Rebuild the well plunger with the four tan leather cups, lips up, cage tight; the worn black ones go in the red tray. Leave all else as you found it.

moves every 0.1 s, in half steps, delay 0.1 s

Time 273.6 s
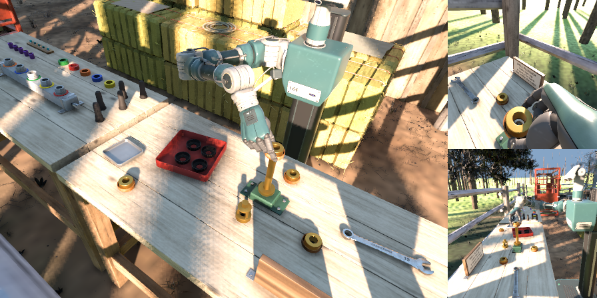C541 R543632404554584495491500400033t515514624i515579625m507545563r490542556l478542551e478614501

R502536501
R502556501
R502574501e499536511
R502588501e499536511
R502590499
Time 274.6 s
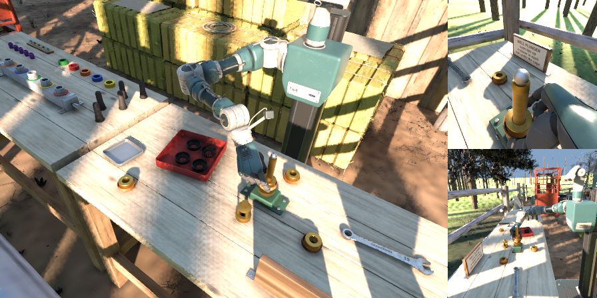C541 R543664404555584495491500400033t515514624i515579625m507545563r490542556l478542551e478630505

hold
hold
R504500501501502502500t503519497i502480497r500501500
Rt501506500i501493500
R504500501500502500500t500499500i500501500r500499500
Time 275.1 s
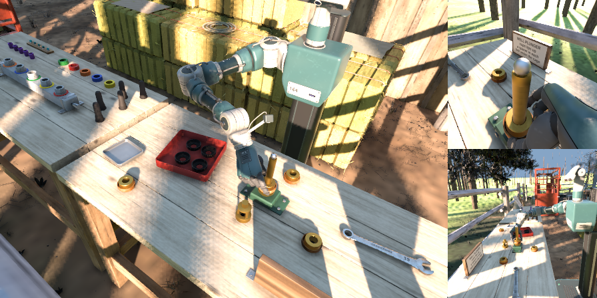C541 R543666404554584495490500400034t516514624i515579626m507545563r490543556l478542551e478631505

Rt500499500i500501500r500499500
R502500501500502500500t500499500i500501500
R502494499t500498500i500502500
R498478501500502500500t500494500i500505500m500499502r500500501l500499501
R490458501500504500500t500494500i500506500m500499506r500498503l500499503
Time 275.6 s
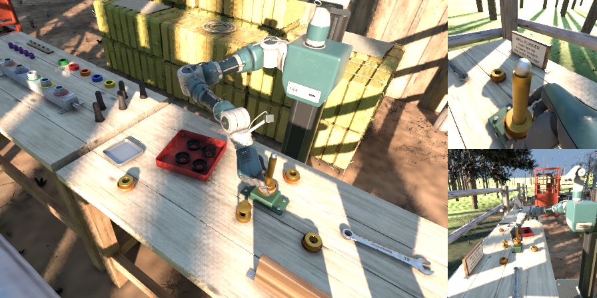C541 R543666404554584494489500401038t515511624i515583626m507545563r490542556l478541551e478631505

R458450507500508500500t500496500i500504500m500498507r500499506l501498506
R422454511501514502500t500499500i500501500m500499507e481468538
R386468515500520500500m500500505r500500503l500500502
R368480517500526500500t500499500i500501500m500501504r500500502l500500502
R360494519500530500500r500500502
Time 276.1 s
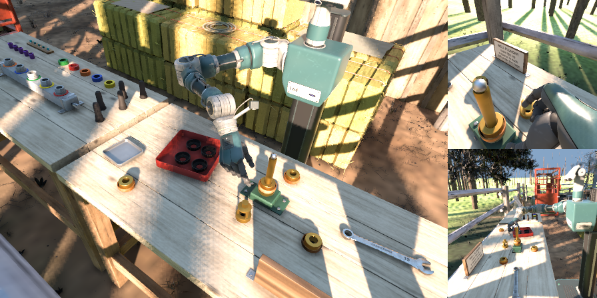C541 R525656406553584488478500402045t515506624i515588626m507543572r490540562l478540556e475625512

R360498517500534500500r500500502
R362506517500536500500r500500502l500500502e491490550
R362510517501538502500r500500502
R362512519501538502500
R362514519500538500500
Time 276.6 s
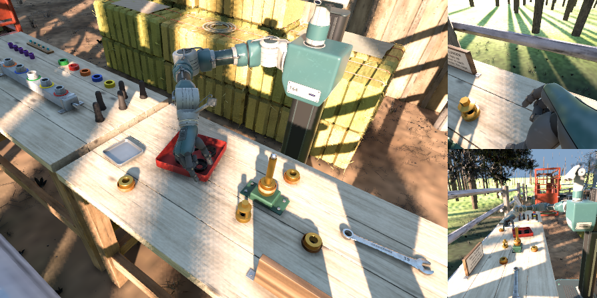C541 R489657409547584473450500413046t515505624i515588626m507544574r490540566l478539559e472623526

R362516519500538500500l501500500
R364520516501538502500
R364522516501534502500e501502502
R365526516501532502500e502504491
R371530514498528501500e502506483
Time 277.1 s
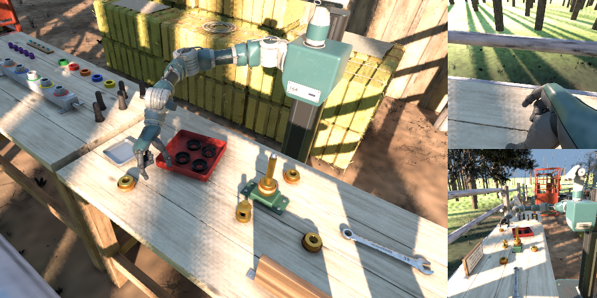C541 R454662412537584460426501433046t515505624i515588626m507544574r490540566l479539559e471624530

R383534513500524500500
R412534512501516502500
R446530506501510502500
R476520504
hold
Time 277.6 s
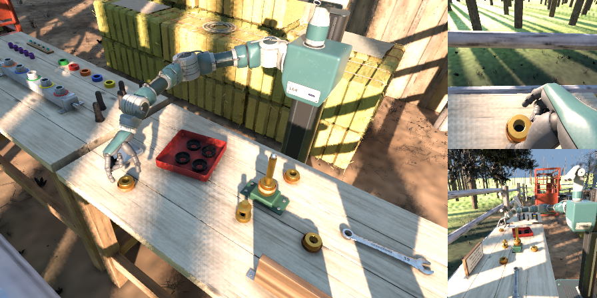C541 R430671414530584455417501445046t515505624i515588626m507544574r490540566l479539559e472627526

hold
hold
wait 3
R504496499
hold
R504496499
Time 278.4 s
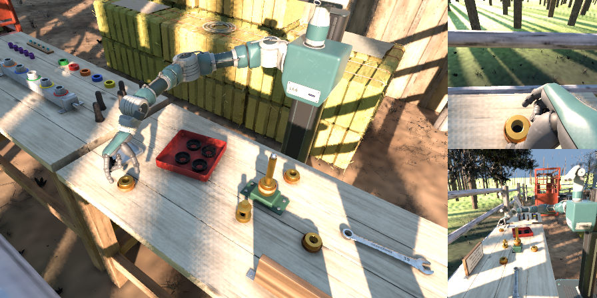C541 R430671413530584455417500445046t515505624i515588626m507544574r490540566l479539559e472627525

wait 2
R504518501
R506538500
R504546501
R504536499
R504518499
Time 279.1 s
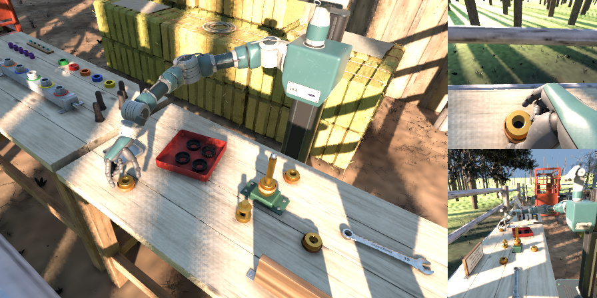C541 R430677413530584455417500445046t515505624i515588626m507544574r490540566l479539559e473630525

R504506501
hold
Rt500502500i500499500
Rt500508500i500493500
Rt500511500i500489500
Rt500511500i500489500
